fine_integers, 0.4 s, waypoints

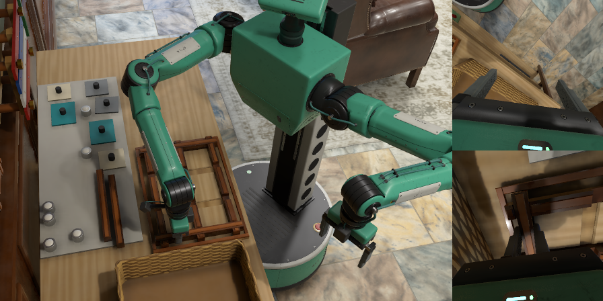R 613 113 812, 3 0 -100, -51 -86 -1, 21. L 437 538 1060, 0 0 -100, 0 100 0, 110. Base. Camera 1190 824 2195, -49 -46 -74, -72 70 5
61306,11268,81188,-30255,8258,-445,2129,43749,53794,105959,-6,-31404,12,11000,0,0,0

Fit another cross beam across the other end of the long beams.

61297,11304,80936,-30227,8264,-443,3227,43759,53802,105937,-5,-31409,-1,11000,-11,-30,1
